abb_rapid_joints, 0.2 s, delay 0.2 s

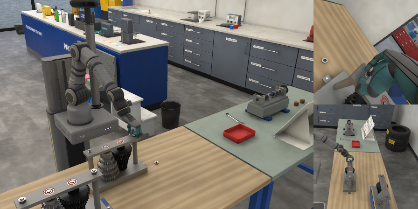R joints -17 9 -7 118 7 17 -8, 497 96 1001, 0 0 -100, 98 21 0, 8, tips 15 24 90, 15 54 91, 6 36 63. Torso joints 573. Base. Camera 1565 -546 1733, -74 53 -41, 59 81 0
MoveAbsJ [-17.1,8.6,-7.2,118.1,7.4,16.6,-8.2], vmax, fine, tool0;
g_MoveTo 8.1;
Set_thumb [14.5,24.2,90.4];
Set_index [14.8,53.8,91.1];
Set_middle [5.6,36.2,62.7];
Set_torso [573.2];
Set_base [0.0,0.0,0.0];

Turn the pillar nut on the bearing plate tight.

MoveAbsJ [-19.4,8.4,-9.0,118.7,4.1,16.2,-3.3], vmax, fine, tool0;
g_MoveTo 0.0;
Set_thumb [16.0,39.5,82.6];
Set_index [18.2,37.8,81.9];
Set_middle [5.6,36.2,60.2];
